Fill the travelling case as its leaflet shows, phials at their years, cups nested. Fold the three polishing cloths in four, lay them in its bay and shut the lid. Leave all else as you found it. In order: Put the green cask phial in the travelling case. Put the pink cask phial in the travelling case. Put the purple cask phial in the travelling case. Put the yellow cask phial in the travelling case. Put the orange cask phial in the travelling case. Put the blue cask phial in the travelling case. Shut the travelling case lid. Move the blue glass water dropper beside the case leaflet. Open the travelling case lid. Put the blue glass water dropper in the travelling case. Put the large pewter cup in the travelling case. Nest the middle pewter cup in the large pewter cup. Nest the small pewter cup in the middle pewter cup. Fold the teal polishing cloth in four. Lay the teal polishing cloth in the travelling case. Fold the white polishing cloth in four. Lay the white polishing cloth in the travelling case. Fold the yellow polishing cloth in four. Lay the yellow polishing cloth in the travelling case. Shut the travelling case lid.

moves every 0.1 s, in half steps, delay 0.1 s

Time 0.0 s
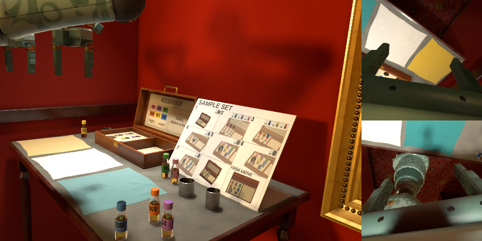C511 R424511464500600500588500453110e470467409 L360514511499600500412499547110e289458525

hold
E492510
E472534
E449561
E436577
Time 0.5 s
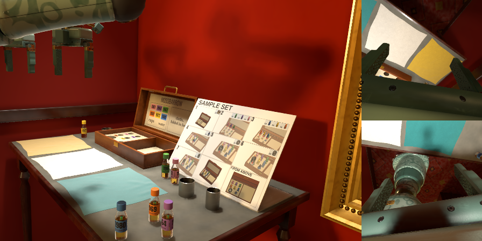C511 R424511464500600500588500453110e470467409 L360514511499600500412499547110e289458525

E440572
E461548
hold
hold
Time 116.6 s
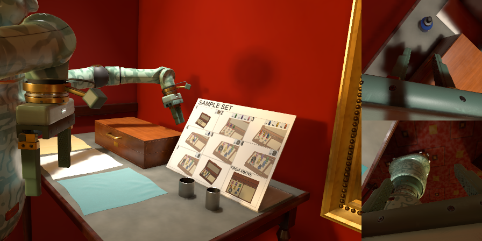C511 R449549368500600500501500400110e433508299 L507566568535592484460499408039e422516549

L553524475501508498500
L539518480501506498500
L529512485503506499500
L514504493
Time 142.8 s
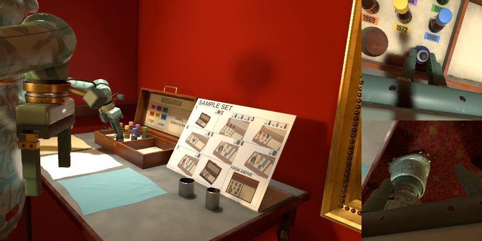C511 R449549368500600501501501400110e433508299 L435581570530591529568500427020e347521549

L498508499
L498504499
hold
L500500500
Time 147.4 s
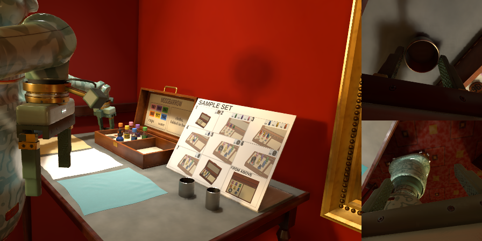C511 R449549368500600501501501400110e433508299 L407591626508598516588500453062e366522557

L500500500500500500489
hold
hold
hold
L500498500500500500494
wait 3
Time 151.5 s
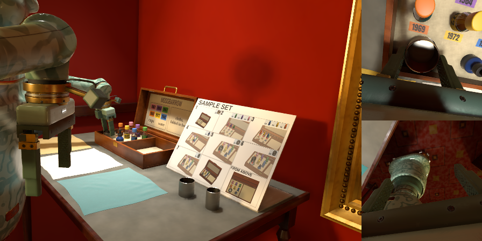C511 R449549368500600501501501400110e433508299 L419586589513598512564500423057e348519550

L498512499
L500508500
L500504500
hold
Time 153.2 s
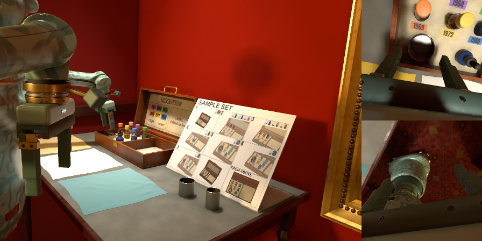C511 R449549368500600500501500400110e433508299 L419576588513598512564500423068e347516549

L545470443499516502500
L560490427499520502500
L564498420497520501500e536508519
L564500420498520499500e540512519
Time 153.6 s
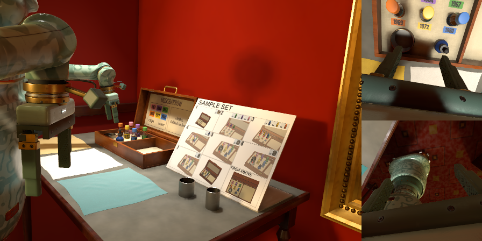C511 R449549368500600500501500400110e433508299 L427568577514599510556501417068e350513550

L564500420500522500500e549510520
L565500419499522502500
L565500419497520501500
L565500419498520499500
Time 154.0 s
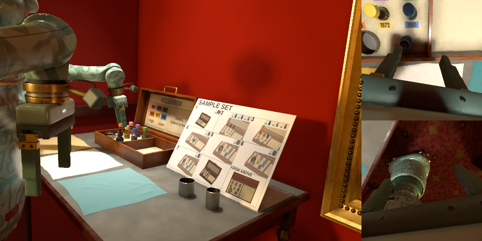C511 R449549368500600500501500400110e433508299 L441568560514599508543501410068e361516555

L565500419498520499500
L565500419500522500500
L564500417499522502500
L562502416497520501500
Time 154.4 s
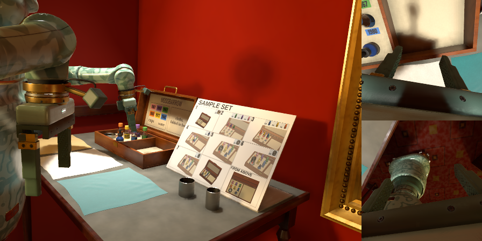C511 R449549368500600500501500400110e433508299 L457568540515599505526501404068e382520559

L559504417498518499500
L558504416500518500500
L556506415500518500500e595518483
L557506413500518500500
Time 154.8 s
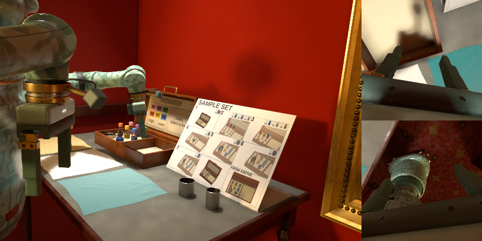C511 R449549368500600500501500400110e433508299 L468569524515599502515500401068e397524558

L556504415500518500500
L555506412498518499500
L554506414498516499500
L555506416500516500500
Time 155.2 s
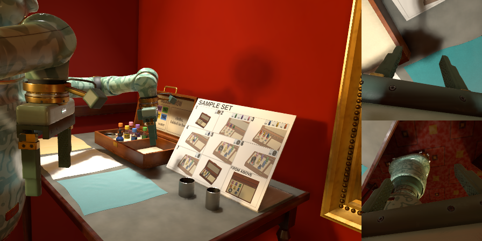C511 R449549368500600500501500400110e433508299 L481571505514599500501500400068e418527551

L556506415500518500500
L556506415498518499500
L555506412498518499500
L553506415500518500500
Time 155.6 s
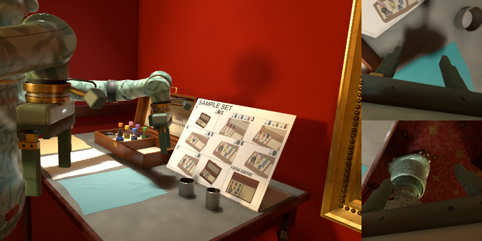C511 R449549368500600500501500400110e433508299 L494572484514599498487500401068e440530536

L552506421501516498500
L548508431499512497500
L538516446498508499500
L527522463498506499500
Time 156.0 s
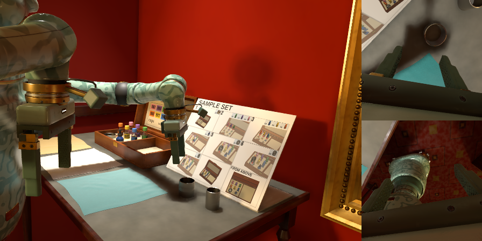C511 R450549368500600500501500400110e433508299 L504574469513599497477500403068e449530525

L520524477
L513518487
hold
hold
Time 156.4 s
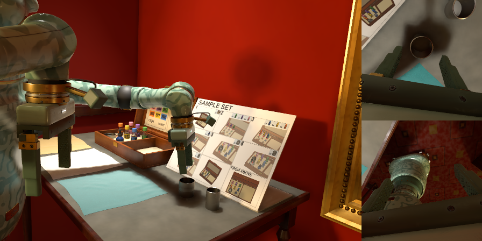C511 R450549368500600500501500400110e433508299 L509578463513599496474500403068e453532518

hold
hold
L500506500
L500516500500500500496
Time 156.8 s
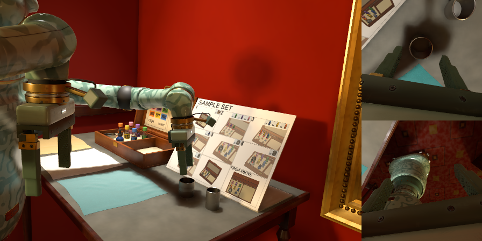C511 R449549368500600501501501400110e433508299 L509579463513599496474500403068e453532518

L499526502
L499530502
L500530500
L500526500501500498496
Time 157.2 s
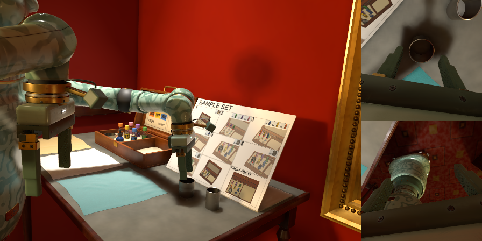C511 R449549368500600501501501400110e433508299 L509585463513599496474500403064e452536518

L499520502
L499514502
hold
L498502499
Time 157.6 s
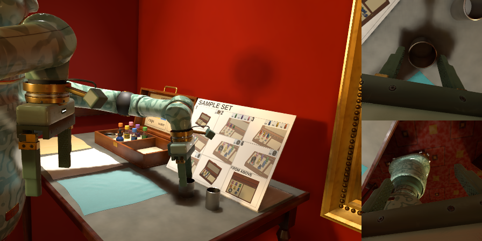C511 R449549368500600501501501400110e433508299 L509589463514599497474500403060e452538518

L498500499500500500493
hold
L500498500500500500489
hold
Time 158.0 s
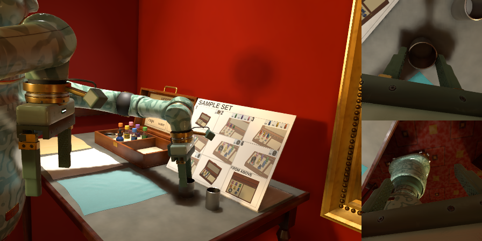C511 R449549368500600501501501400110e433508299 L509589463514599497474500403048e452538518

hold
hold
L497480501
L496460502
L495438504
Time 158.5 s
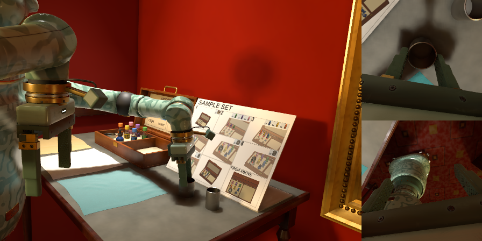C511 R450549368500600501501501400110e433508299 L509586463514599497474500403048e452535519

L491428506500498500500
L480428523500494500500
L464440544499492502500
L450462565499488502500
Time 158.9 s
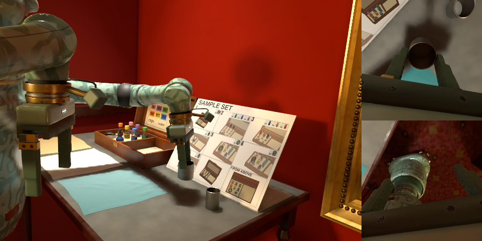C511 R450549368500600501501501400110e433508299 L506572467514599497477500403048e450528524

L443478580500482500500
L438484586500482500500
L436484587501482503500
L436484587501482503500
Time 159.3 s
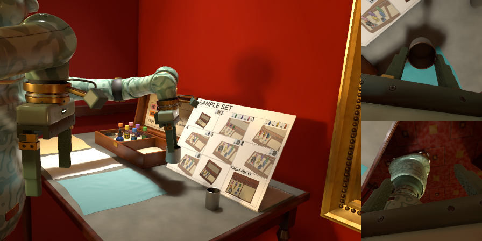C511 R450549368500600501501501400110e433508299 L494567484515599498489500401048e436526540

L436484587502480501500
L436486587500480500500
L435486589499482502500
L435484589501482503500
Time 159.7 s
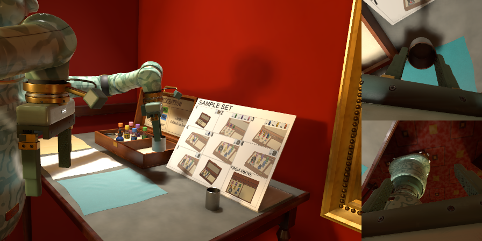C511 R449549368500600501501501400110e433508299 L481564502515599500503500400048e418524552

L436484587502482501500
L437484585500482500500
L436486587500480500500
L436490587502480501500
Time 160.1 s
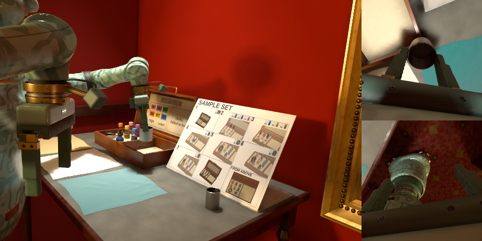C511 R449549368500600501501501400110e433508299 L469561519515599502514499401048e402522557

L435494589502480501500
L436496587501480503500
L435498589500480500500
L435500589500480500500
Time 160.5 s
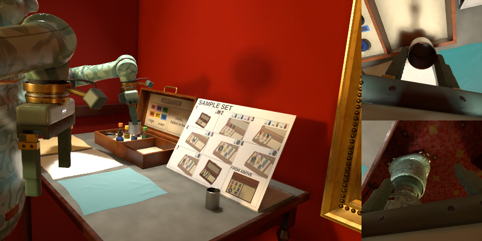C511 R449549368500600501501501400110e433508299 L455560537514599504529500404048e381520559

L436500587502480501500
L436498587502480501500e434496483
L436498587502480501500
L435498589500480500500
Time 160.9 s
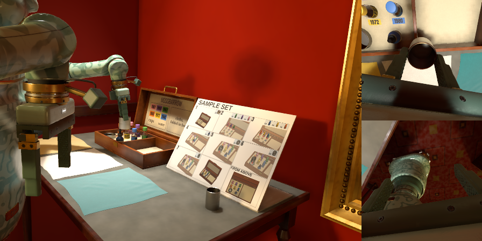C511 R449549368500600501501501400110e433508299 L440560559513599506544500410048e360518555

L436498587500480500500
L436500587502480501500
L438502584502480501500e467500485
L447520573502482501500
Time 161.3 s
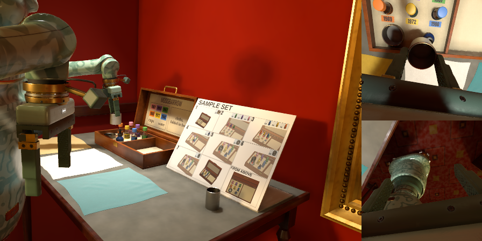C511 R449549368500600501501501400110e433508299 L426560578512599507557500418048e351516551

L459540559502486501500
L475554538502490501500
L490554519
L498544506
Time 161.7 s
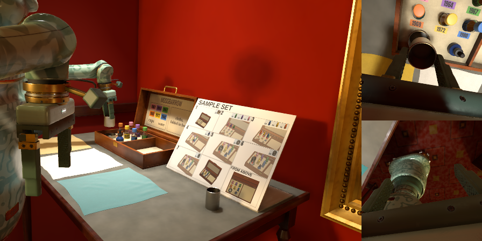C511 R449549368500600501501501400110e433508299 L419567588510599509564500423048e349518550

L500532500e500518500
L499518497
hold
hold
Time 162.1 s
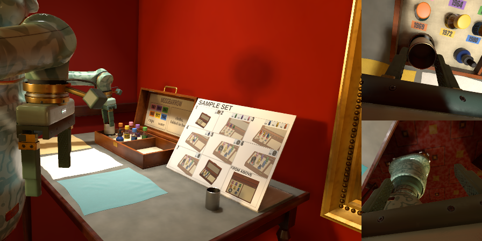C511 R449549368500600501501501400110e433508299 L419575589510599509565500424048e349521550

hold
L501502503
L501504503
L500506500
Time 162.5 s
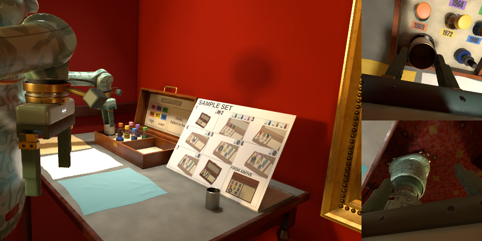C511 R449549368500600501501501400110e433508299 L419576589510599509564500424048e349521550

L498508499
L500510500
L500514500
L500518500
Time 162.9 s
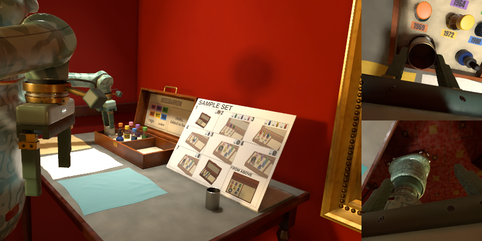C511 R449549368500600501501501400110e433508299 L419578589510599509564500424048e349522550

L498520499
L498520499
L500520500
L500518500
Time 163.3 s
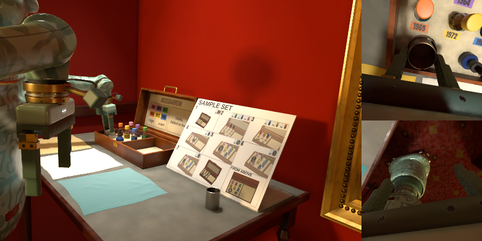C511 R449549368500600501501501400110e433508299 L419583589510599509564500424048e349523551

L500516500
L498510499
L498506499
hold
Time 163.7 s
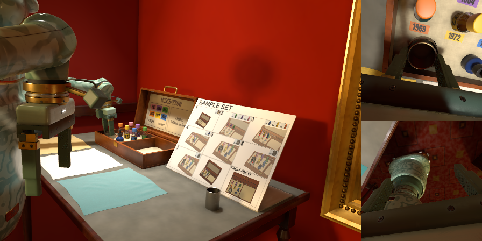C511 R449549368500600501501501400110e433508299 L419586589510599509565500424048e349523551

hold
L500502500500500500512
L500498500
L498484499
L498466499e497496498
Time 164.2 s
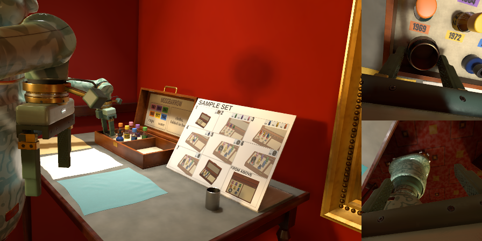C511 R449549368500600501501501400110e433508299 L419586589510599509565500424060e349523551

L498444496e497490498
L499430494e497482498
L509432482500504500500
L523446465498508499500
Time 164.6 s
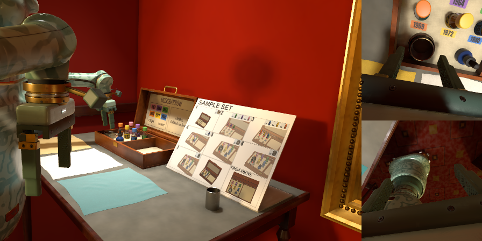C511 R449549368500600501501501400110e433508299 L419575589511599509565500424060e348521550

L545470443500514500500
L559490429500518500500
L564498420500520500500e532506516
L564500420498520499500e538510518
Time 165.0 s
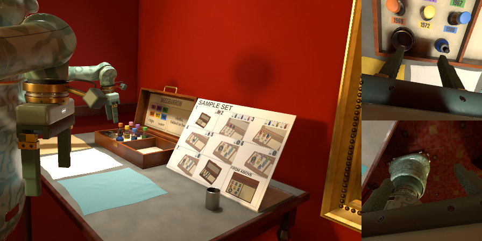C511 R449549368500600500501500400110e433508299 L427568577512599508557500418060e352518551

L567500417498520499500e549508520
L565502419500520500500e552506520
L565500419501520498500e560506518
L565500419498520499500
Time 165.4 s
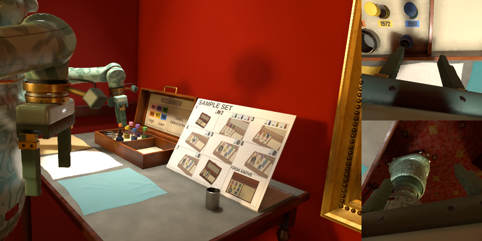C511 R450549368500600500501500400110e433508299 L443568558513599507542501409060e365520556

L565500419498520499500
L565500419499520497500
L564500420499520497500
L564500420498520499500
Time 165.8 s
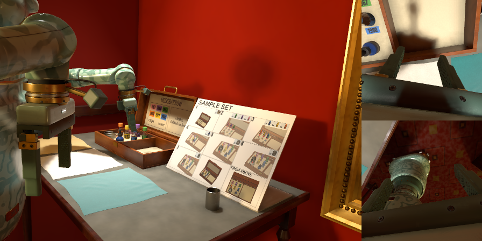C511 R449549368500600500501500400110e433508299 L457568540515599505529500404060e382521559

L564502417500520500500
L561502418500518500500
L561502418499516497500
L562502416499516497500e591502478
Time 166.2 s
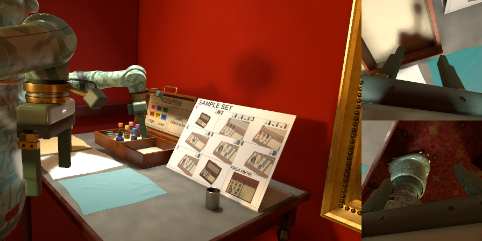C511 R449549368500600500501500400110e433508299 L471569522515599503515500401060e403524557

L560502415498516499500
L559502417498514499500
L558504416501514498500
L559504417501516498500
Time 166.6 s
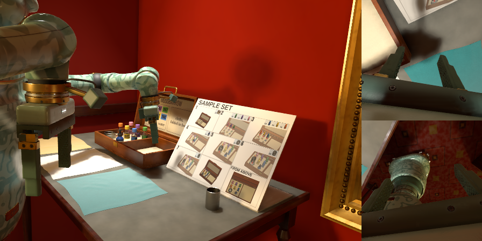C511 R449549368500600500501500400110e433508299 L484570504516599501504500400060e423524549

L559504417498516499500
L559504417498514499500
L559504417499514497500
L559502417499516497500
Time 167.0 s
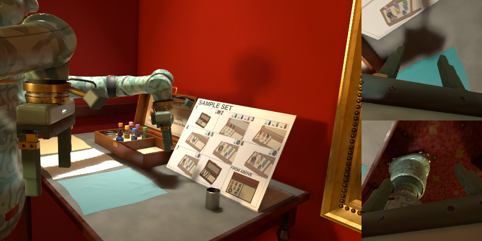C511 R449549368500600500501500400110e433508299 L497571486516599499492500400060e440525536

L559502417499516497500
L559502417499514497500
L559502417499514497500
L559502417499514497500
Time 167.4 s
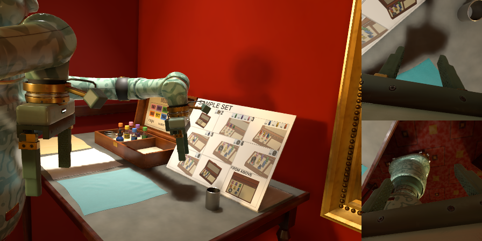C511 R449549368500600500501500400110e433508299 L508571470516599497482500402060e450525524

L556504422499514497500
L553506427499514497500
L546512441498510499500
L536520456498506499500
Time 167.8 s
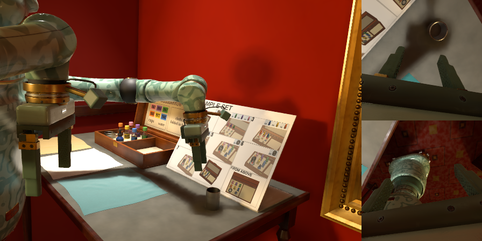C511 R450549368500600500501500400110e433508299 L520573452516599496472500404060e459524505

L526522472
L517520482
L509512494
L503504499
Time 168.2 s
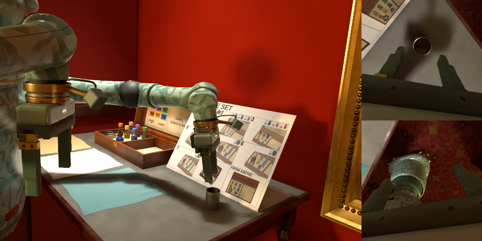C511 R450549368500600500501500400110e433508299 L526577445516599495469500405060e462526494

hold
hold
hold
L500506500501500498497
L500514500501500498495
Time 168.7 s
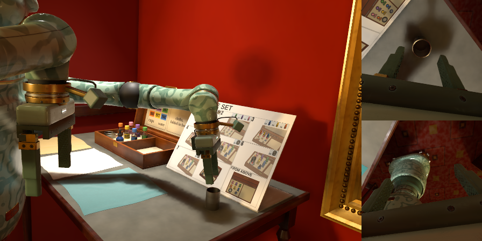C511 R449549368500600501501501400110e433508299 L527578445517598494470500405058e462527494

L500524500
L500530500500500500497
L503530499
L503526499
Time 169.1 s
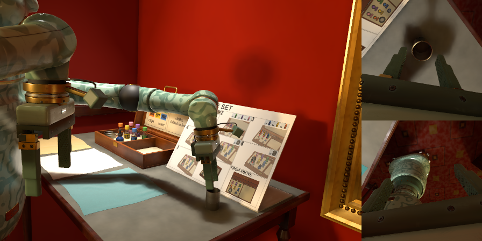C511 R450549368500600501501501400110e433508299 L527583445517598495469500405052e462530493

L500520500
L500512500
L499506502
hold
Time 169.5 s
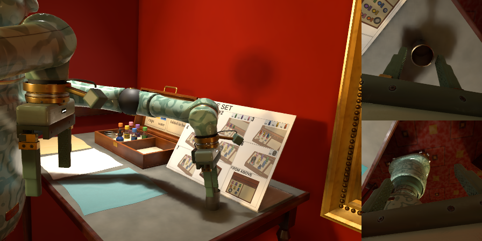C511 R449549368500600501501501400110e433508299 L527587444517598495469500405052e461532493

hold
L498498499500500500492
hold
L500498500500500500489
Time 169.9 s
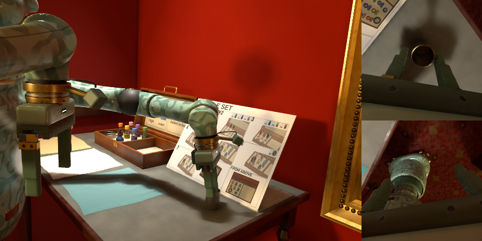C511 R449549368500600501501501400110e433508299 L527588445517598495469500405044e461532493

hold
hold
hold
L498498499500500500493
L498498499500500500504
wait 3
